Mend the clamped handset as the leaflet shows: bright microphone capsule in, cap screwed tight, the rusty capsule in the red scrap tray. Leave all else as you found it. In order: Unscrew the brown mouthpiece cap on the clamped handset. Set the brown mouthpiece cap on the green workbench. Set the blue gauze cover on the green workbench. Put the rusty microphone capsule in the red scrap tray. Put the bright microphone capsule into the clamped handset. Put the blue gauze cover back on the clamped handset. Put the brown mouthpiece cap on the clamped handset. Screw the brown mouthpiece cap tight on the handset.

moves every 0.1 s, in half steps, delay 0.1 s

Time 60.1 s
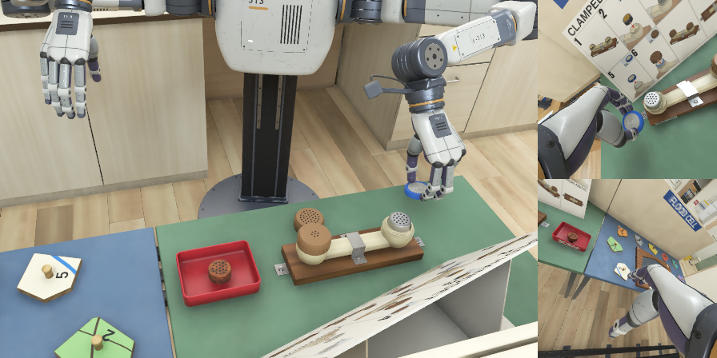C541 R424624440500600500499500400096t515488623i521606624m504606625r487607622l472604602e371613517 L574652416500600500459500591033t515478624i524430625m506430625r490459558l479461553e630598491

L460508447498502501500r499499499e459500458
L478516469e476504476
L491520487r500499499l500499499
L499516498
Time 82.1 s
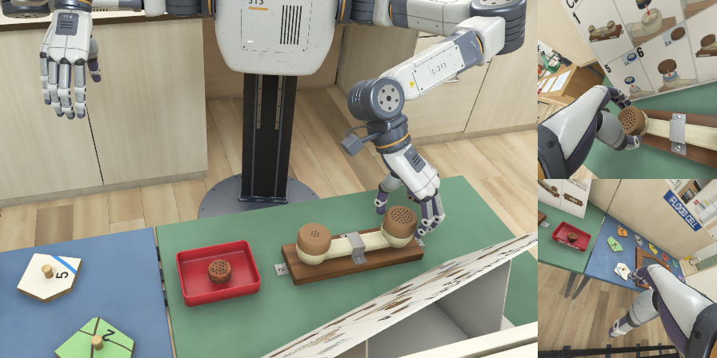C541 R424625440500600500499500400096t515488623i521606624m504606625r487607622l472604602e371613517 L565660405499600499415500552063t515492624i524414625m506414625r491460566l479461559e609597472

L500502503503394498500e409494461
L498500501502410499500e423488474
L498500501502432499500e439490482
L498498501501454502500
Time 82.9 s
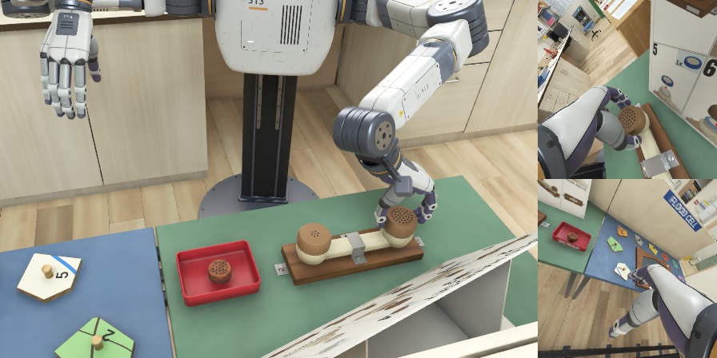C541 R424625440500600500499500400096t515488623i521606624m504606625r487607622l472604602e371613517 L565660405500600500404500470063t515492624i524414625m506414625r491460566l479461559e588596463

Lt500497500i500504500m500504500
L501500502500502500500t500495500i500505500m500505500
Li500505500m500505500
L500500500500504500500t500496500i500505500m500505500
Lt500501500i500505500m500505500
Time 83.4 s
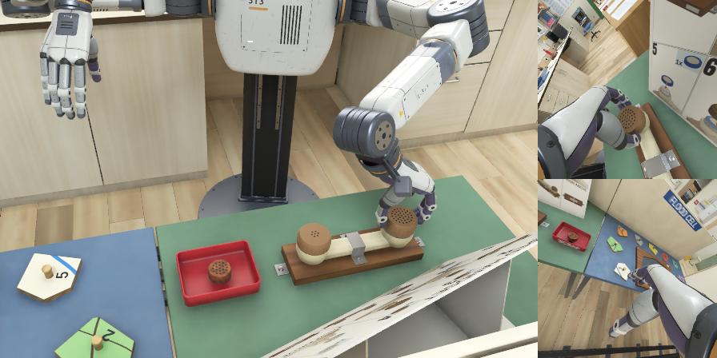C541 R424625440500600500499500400096t515488623i521606624m504606625r487607622l472604602e371613517 L565661405500600500404500471055t515489624i524419625m506419625r491460566l479461559e588596463

L500500500500510500500t500496500i500502500m500502500
L500500500500516500500t501479497i499509499m500509498r500500498l500500499
L499500498500536500500t502463491i498516497m500516495r500500497l500500497e516482509
L499500498500556500500t503457487i498521496m500520493
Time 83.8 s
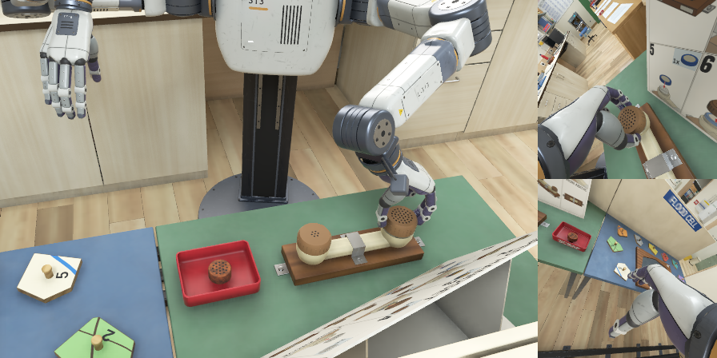C541 R424625440500600500499500400096t515488623i521606624m504606625r487607622l472604602e371613517 L565661405500600500403500477052t516488624i524420625m506421626r491460565l479461559e589595463

L500500500500582500500t503459488r500500497l501500498
L500500500500604500500t504458487i498524495m499523493r499500497l501499498e571474538
L502500499500614500500l500499498
L500500500500618500500t504457486i498523495r500500497l500500498e591490553
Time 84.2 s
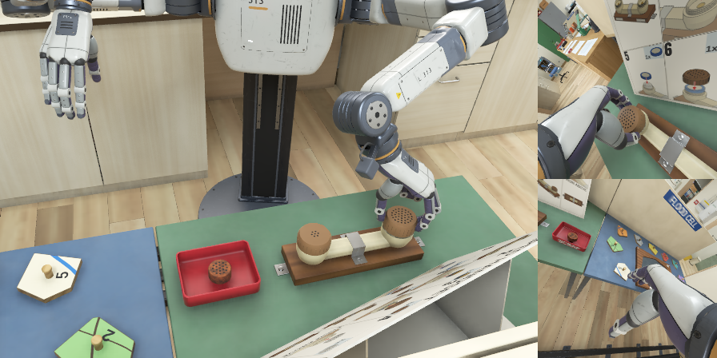C541 R424625440500600500499500400096t515488623i521606624m504606625r487607622l472604602e371613517 L565661405500600501402500520050t515486624i524421625m506421625r491460562l479460556e598590468

L500500500500618500500l500500498
L501500502498620501500r500499497l500499498e592512562
L501500502500614503500
L500500500501608502500
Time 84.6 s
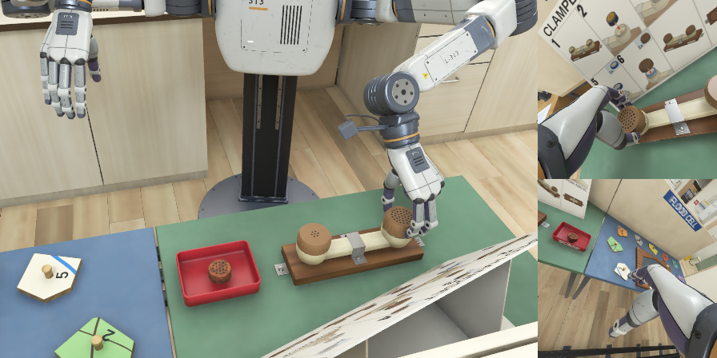C541 R424625440500600500499500400096t515488623i521606624m504606625r487607622l472604602e371613517 L565661405501600501458500591049t515486625i524422625m505421625r490460558l479459553e616590480

L500500500500600500500r500499499l500499498e549524539
L500500500498588501500
L500500500500580503500
L500500500501578502500r499499499
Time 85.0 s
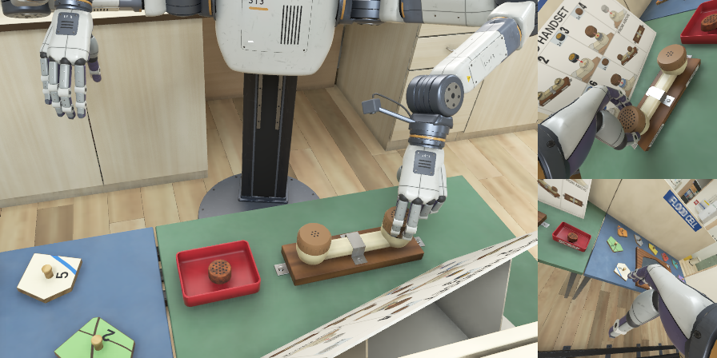C541 R424624440500600500499500400096t515488623i521606624m504606625r487607622l472604602e371613517 L565661405501600500519499598049t515486625i524422625m505421625r490459557l478458551e627595488

L500500500501580502500e512560496
L500500500500580500500
L502500499501584502500
L500500500500592500500
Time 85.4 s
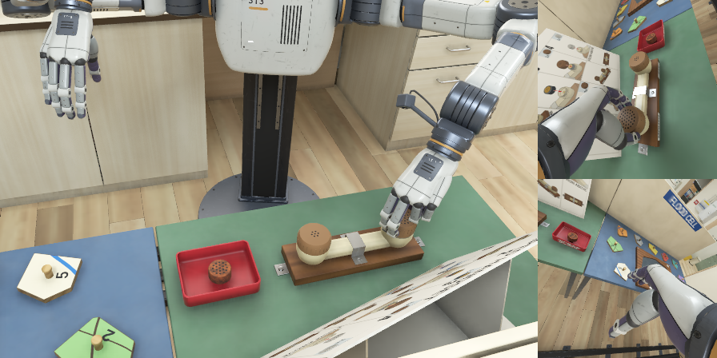C541 R424625440500600500499500400096t515488623i521606624m504606625r487607622l472604602e371613517 L565661405500600501567499574049t515486625i524422625m505421625r490458556l478458550e629605488

L500502500498598501500
L500502500500608500500
L500500500500614500500e411514426
Re500500500 L500500500500606500500
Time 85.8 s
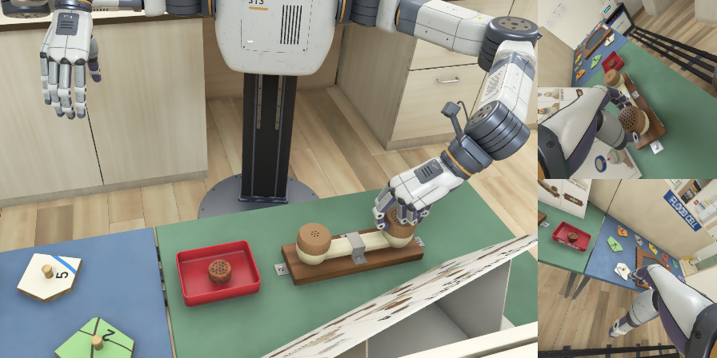C541 R424625440500600500499500400096t515488623i521606624m504606625r487607622l472604602e371613517 L565661405500600500600500510049t515486625i524422625m505421625r489458556l478458550e621612478

L500500500500592500500
L500500500502570499500
L500500500502550499500
L500500500500528497500
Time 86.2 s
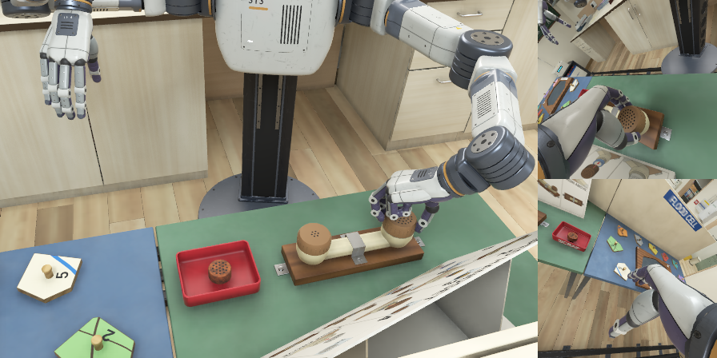C541 R424625440500600500499500400096t515488623i521606624m504606625r487607622l472604602e371613517 L565661405499600500586501448049t516486625i524422625m505421625r489458556l478458550e604614467

L500500500500512497500
Le492494496
L500500500500500500500
hold
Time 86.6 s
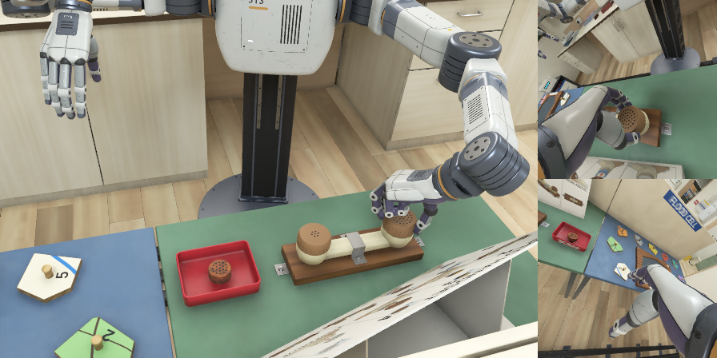C541 R424625440500600500499500400096t515488623i521606624m504606625r487607622l472604602e371613517 L565661405500600500578500438049t516486625i524422625m505421625r489458556l478458550e599614464

hold
Lt501477496i498512498m500511497
L500500500500498500500t501500500i500501500m500501500
L500500500500492500500t500502500i500498500m500498500
L500500500500484500500t500503500i500496500m500496500
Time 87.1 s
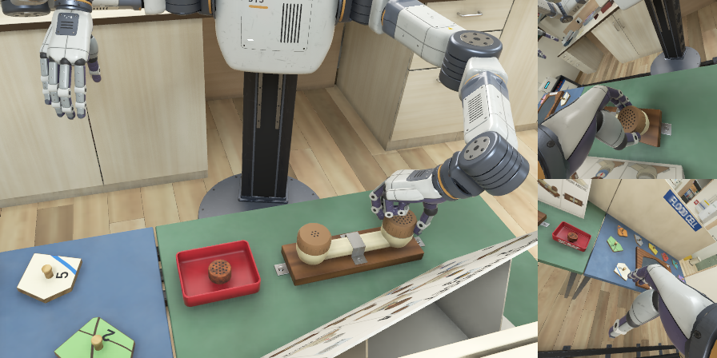C541 R424625440500600500499500400096t515488623i521606624m504606625r487607622l472604602e371612517 L565661405500600500578500438051t516487625i524421625m506421625r489458556l478458550e599613465

L500500500500464500500t500509499i500490500m500491500r500501502l500501501
L500500500500440500500t500508500i500492500m500492500r501503503l501503503e565496533
L503500500500412500500t500503500i500498500m501497500r500501506l500502504
L503500500500392500500t499498500m501501500r500501504l501501506e601492568
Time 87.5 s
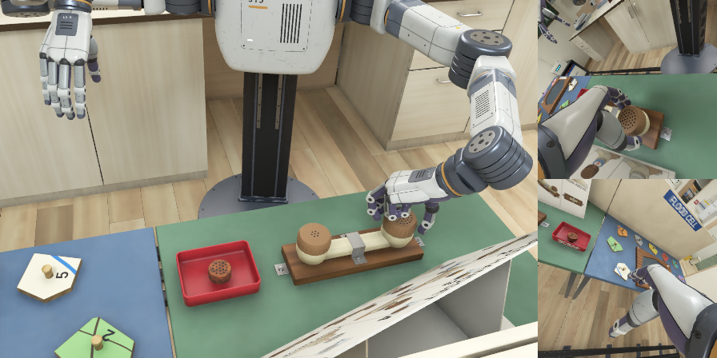C541 R424625440500600500499500400096t515488623i521606624m504606625r487607622l472604602e371613517 L565661405501600500591499458068t516495624i524412626m506413626r490459558l478459552e607613468

L503498500498384501500i499502500r500500503
L500498500497384502500t500497500r500500502l501500504e578472570
L498500501497396502500r500500502l500500502e555460557
L498498501498406501500t500499500r500500502
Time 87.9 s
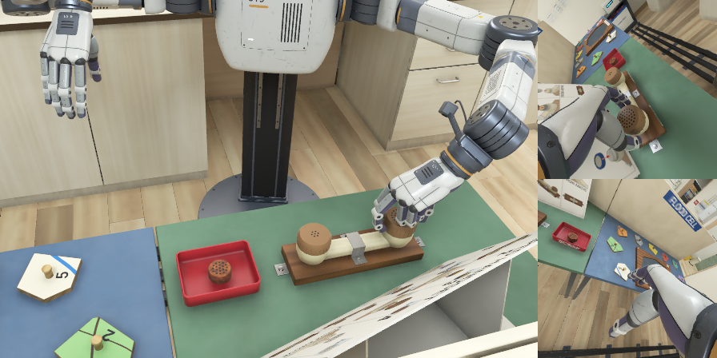C541 R424625440500600500499500400096t515488623i521606624m504606625r487607622l472604602e371612517 L566661405501600501595499532065t515493624i524414626m507413626r490460562l479460558e625610482

L498498501498416501500r500500502l500501501e519452531
L500500500498418501500r500500502
L500500500498420501500
L498500501500418500500e490476497
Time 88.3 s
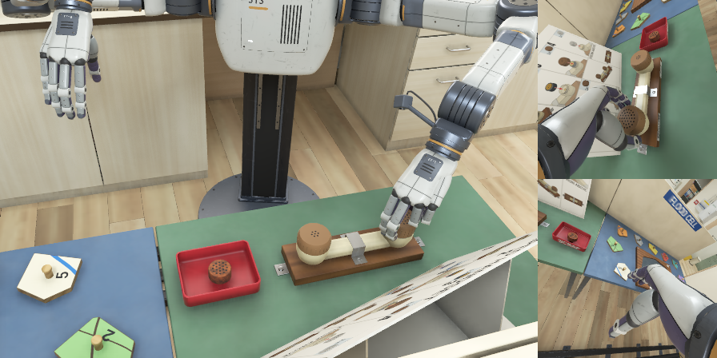C541 R424625440500600500499500400096t515488623i521606624m504606625r487607622l472604602e371613517 L566661405501600500559499581064t515492624i523414626m507413626r490460565l478461559e629601489

L498500501500414500500e487502485
L499498498500408500500e477516470
L500500497500398500500
L500500497500388500500
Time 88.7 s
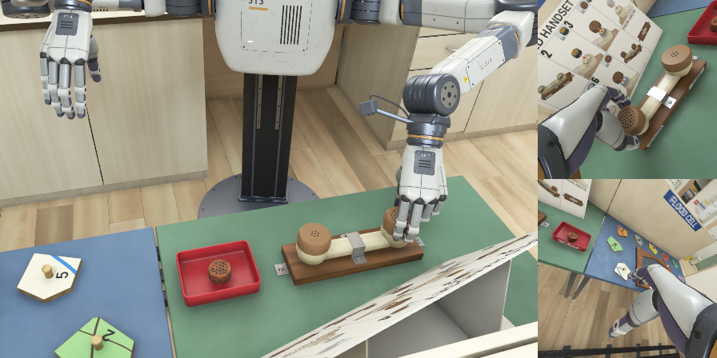C541 R424625440500600500499500400096t515488623i521606624m504606625r487607622l472604602e371613517 L565661405500600501504499600064t515492624i523414626m507413626r490460566l478461560e627600486

L499500498499382498500
L497500500500380497500e410488434
L498502501502378499500e399484436
L500500500502378499500
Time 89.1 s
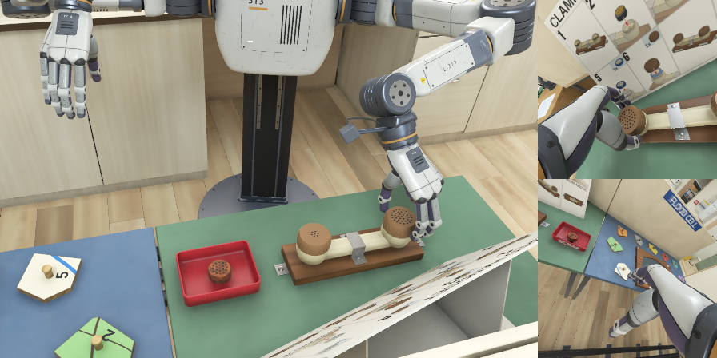C541 R424625440500600500499500400096t515488623i521606624m504606625r487607622l472604602e371613517 L565661405499600499432500573064t515492624i523414626m507413626r490460566l478461560e613599475

L500500500503378498500e397496450
L498502504504378499500e395488459
L497500502502386499500e403486470
L498498501502398499500e421500477
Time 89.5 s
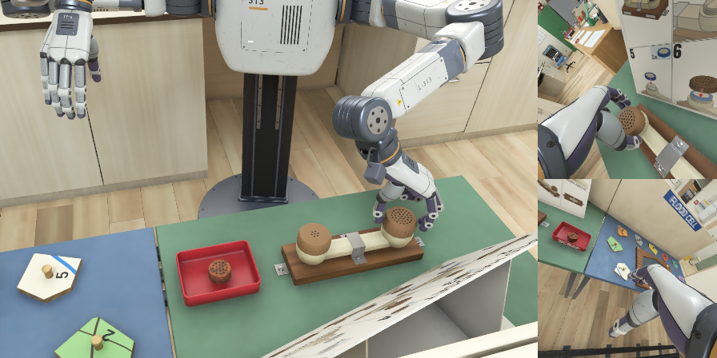C541 R424625440500600500499500400096t515488623i521606624m504606625r487607622l472604602e371613517 L566661405500600500400500498064t515492624i523414626m507413626r490460566l478461560e594597465

L498498501503428500500e445506485
L500500500501464502500
L500500500500490500500
hold
